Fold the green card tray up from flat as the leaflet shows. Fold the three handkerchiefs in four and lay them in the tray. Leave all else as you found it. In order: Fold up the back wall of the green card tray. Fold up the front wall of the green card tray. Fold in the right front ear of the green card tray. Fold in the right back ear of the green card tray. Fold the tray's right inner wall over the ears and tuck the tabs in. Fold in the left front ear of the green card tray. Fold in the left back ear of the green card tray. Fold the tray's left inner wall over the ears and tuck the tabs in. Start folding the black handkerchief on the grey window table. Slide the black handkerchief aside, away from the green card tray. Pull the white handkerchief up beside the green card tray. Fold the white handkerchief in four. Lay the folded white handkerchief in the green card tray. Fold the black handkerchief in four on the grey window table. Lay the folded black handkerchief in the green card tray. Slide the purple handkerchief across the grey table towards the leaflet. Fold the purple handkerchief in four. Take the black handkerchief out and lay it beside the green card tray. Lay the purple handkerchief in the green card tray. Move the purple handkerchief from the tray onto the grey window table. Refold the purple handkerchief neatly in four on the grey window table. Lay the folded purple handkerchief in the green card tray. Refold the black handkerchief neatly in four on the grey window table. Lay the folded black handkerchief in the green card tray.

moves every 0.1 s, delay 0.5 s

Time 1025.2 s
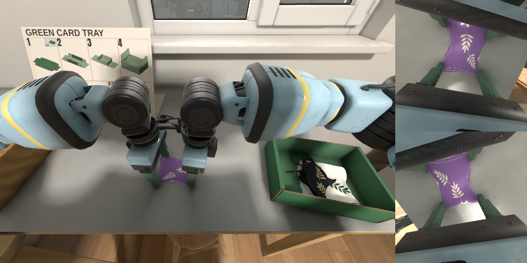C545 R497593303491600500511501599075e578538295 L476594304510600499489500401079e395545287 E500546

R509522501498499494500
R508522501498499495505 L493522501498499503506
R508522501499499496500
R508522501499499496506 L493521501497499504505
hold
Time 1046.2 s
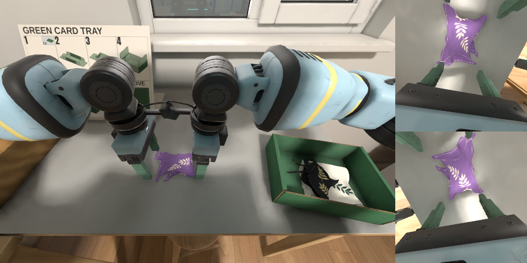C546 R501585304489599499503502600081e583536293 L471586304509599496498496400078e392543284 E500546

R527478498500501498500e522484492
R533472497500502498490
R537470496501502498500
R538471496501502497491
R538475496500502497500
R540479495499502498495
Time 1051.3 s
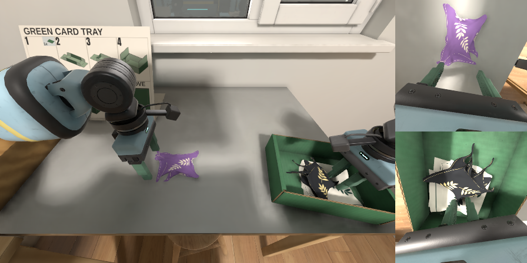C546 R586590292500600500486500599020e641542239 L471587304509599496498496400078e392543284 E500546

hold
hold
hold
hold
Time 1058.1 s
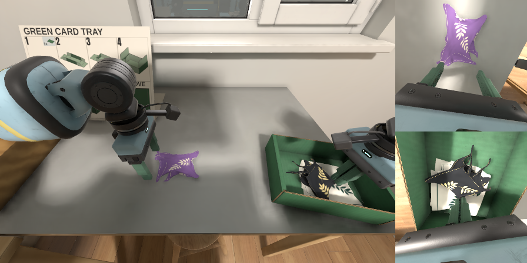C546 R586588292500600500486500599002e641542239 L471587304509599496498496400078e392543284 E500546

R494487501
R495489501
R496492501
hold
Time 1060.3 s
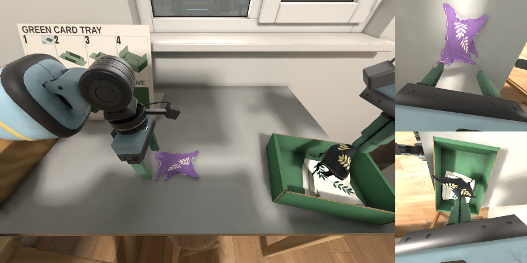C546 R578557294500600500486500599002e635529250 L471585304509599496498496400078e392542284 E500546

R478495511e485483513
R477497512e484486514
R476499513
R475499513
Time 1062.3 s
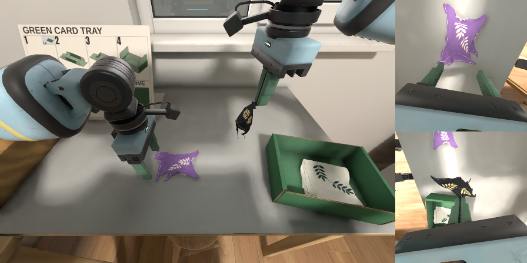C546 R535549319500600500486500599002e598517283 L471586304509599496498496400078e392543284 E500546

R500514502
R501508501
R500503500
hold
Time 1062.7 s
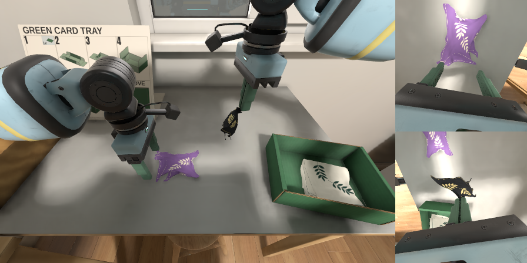C546 R528556323500600500486500599002e593520287 L471586304509599496498496400078e392543284 E500546

hold
hold
hold
hold
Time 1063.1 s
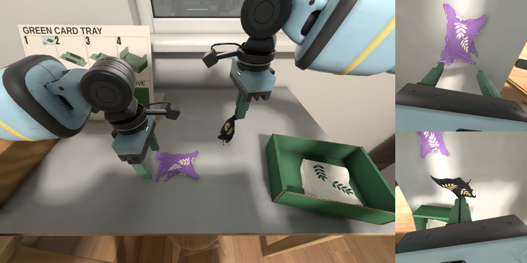C546 R527564325500600500486500599002e593523287 L471586304509599496498496400078e392543284 E500546

hold
hold
hold
hold
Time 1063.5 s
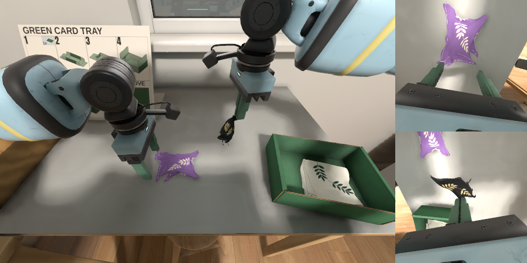C546 R527564325500600500486500599002e593523287 L471586304509599496498496400078e392543284 E500546

hold
R497500500
R493499501
R488499501
R485499501
R484500501
R486501501
R490504501
R495507501
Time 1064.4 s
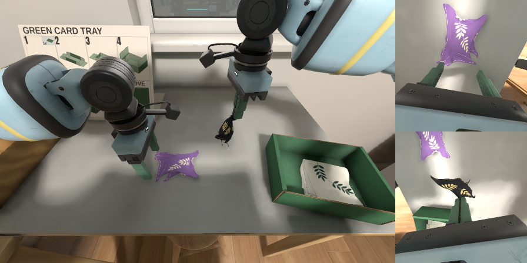C546 R525564325500600500486500599002e592523288 L471586304509599496498496400078e392543284 E500546

R502510500
R508511499
R512511500
R513510499e513502497
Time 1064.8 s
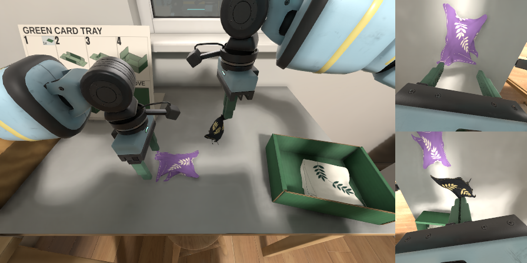C546 R519564326500600500486500599002e586523290 L471586304509599496498496400078e392543284 E500546

R513509499
R512509499
R512511499
R512511499
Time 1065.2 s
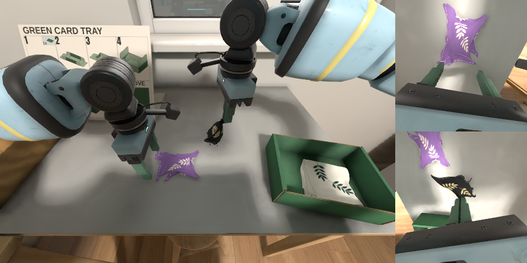C546 R520568326500600500486500599002e587525290 L471586304509599496498496400078e392543284 E500546

R512511499
R511511499
R511512499
R511512499
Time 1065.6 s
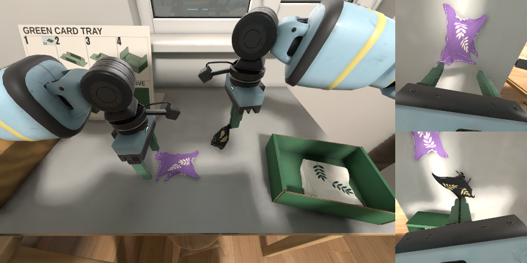C546 R525573325500600500486500599002e592527289 L471586304509599496498496400078e392543284 E500546

R510512499
R509513498
R509514498
R508514498
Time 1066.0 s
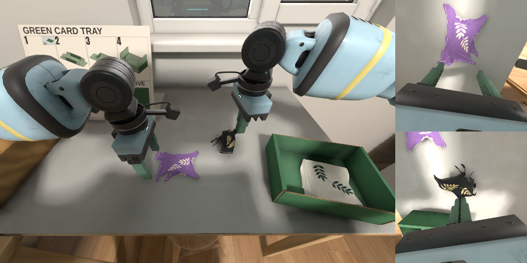C546 R530577325500600500486500599002e597530287 L471586304509599496498496400078e392543284 E500546

R508513499
R508513499
R506511498e504502498
R504508498
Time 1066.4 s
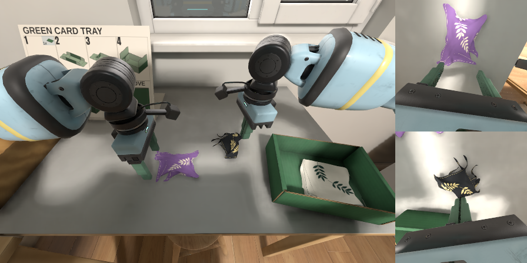C546 R535583324500600500486500599002e601533285 L471586304509599496498496400078e392543284 E500546

R502503500
R501501500
hold
hold
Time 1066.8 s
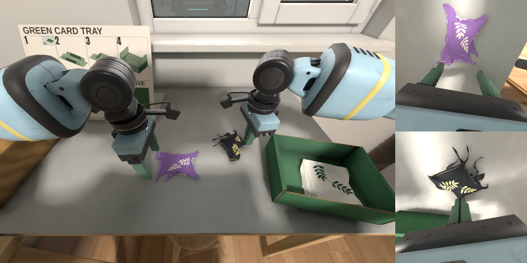C546 R538588324500600500486500599002e604536284 L471586304509599496498496400078e392543284 E500546

hold
R500501500500500500514
R500501500500500500516
R501500500
R501498500
R501494500
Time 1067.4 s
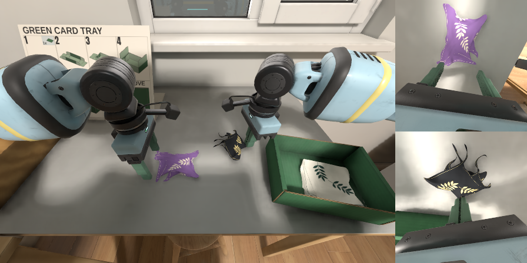C546 R539590323500600500486500599002e605536283 L471586304509599496498496400078e392543284 E500546

R500489500500500500504
R498481498
R496477497
R497484497
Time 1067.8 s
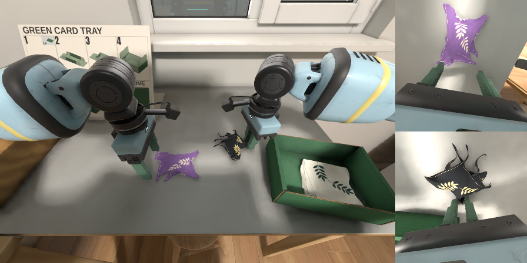C546 R539591323500600500486500599018e605536283 L471586304509599496498496400078e392543284 E500546

R499495499
hold
hold
R495494497500503500500 L497498500
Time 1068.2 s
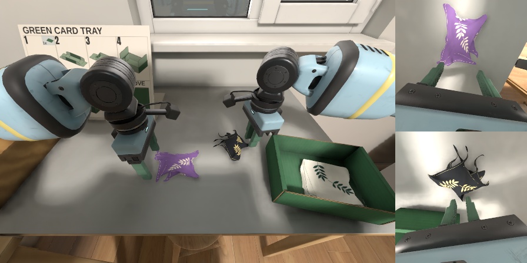C546 R539586323500600500486500599022e605534283 L471586304509599496498496400078e392543284 E500546

R489489493500506500504 L494497499
R482488488500510500500e490490504 L491495499501499499500
R477491485500513500500e487488505 L489494498501499499497
R474494483500514500500 L488493498
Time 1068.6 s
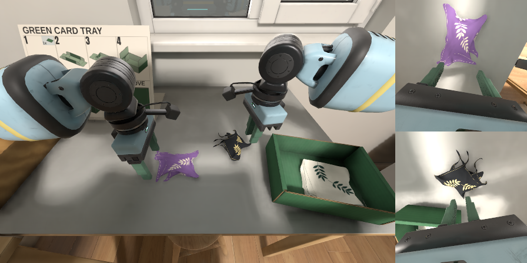C546 R538582322500600500486500599022e605532283 L471586304509599496498496400078e392543284 E500546

R474497482500515500500 L488493498500500499500
R475499483500515500500 L488493498
R474500483500515501503 L488493498501500499500
R473501482500515501500 L488493499
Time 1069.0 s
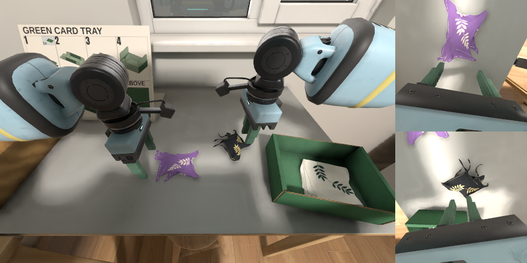C546 R533578318500600500498500600026e602530284 L468584304510599497499497400076e390542283 E500546

R474501483500515500500 L488493498501499499497
R474503483500515500500e479494506 L487493498e489494490
R474506483500514500500e480495505 L488493498500500499500
R475510483500513500500 L488493498500500499500
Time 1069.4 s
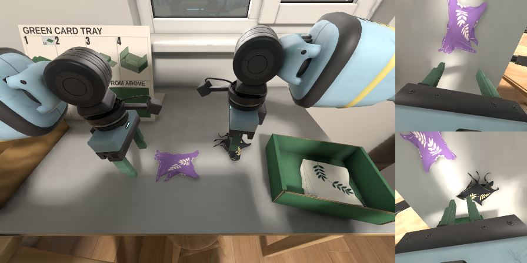C546 R522577311500600500520500598026e596527287 L463582303511599497499498400075e385541279 E500546

R476513484500512501500 L488494499
R480514487500510501500 L490495499501500499500
R486512491500507500500 L494496499
R493507495 L497498499
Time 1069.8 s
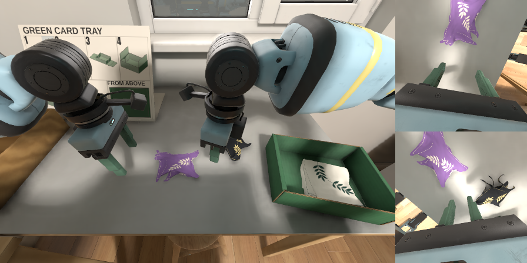C546 R510578303500600500541500591029e587525290 L457578302513599499499499400072e380540275 E500546

R498502499500501500500 L499499500
hold
hold
hold
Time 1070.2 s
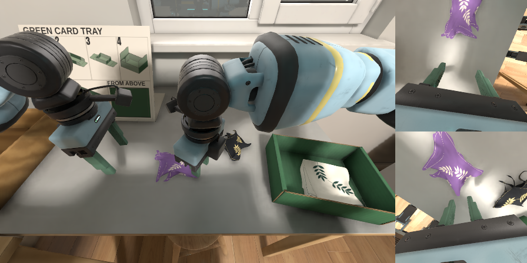C546 R501583298500600500555500584029e578526292 L453576302514599500500500400072e376539271 E500546

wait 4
R500507500
R500514501
R499517501
R499515501
R499510500 L500499500
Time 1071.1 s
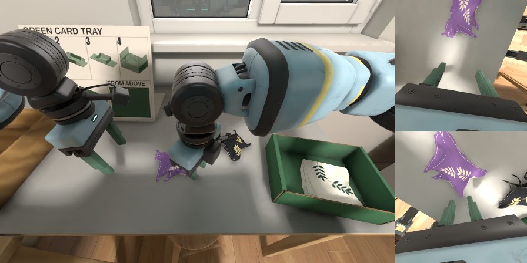C546 R500584297500600500557500582029e576527293 L452576302514599500500500400072e376539270 E500546

hold
R500500500
hold
hold
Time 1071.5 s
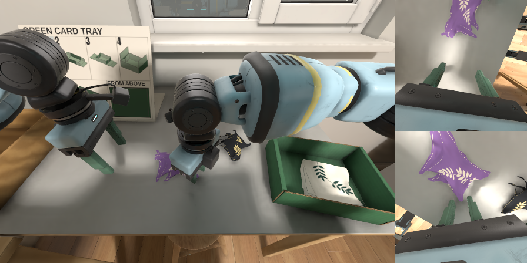C546 R499589297500600500558500582029e576530293 L452576302514599500500500400072e376539270 E500546

R500500500
R499501500500500500495
R499502500
hold
R500501500
R500501500500500500495
R500502500
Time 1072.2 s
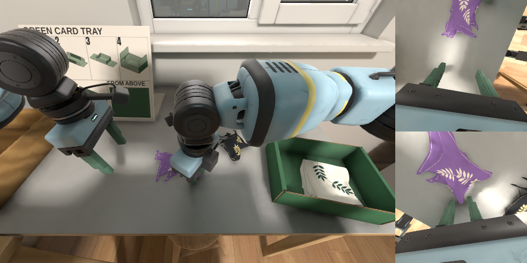C546 R499591297500600500558500582029e576531294 L452575302514599500500500400072e376539271 E500546

R500502500500500500495
hold
hold
hold
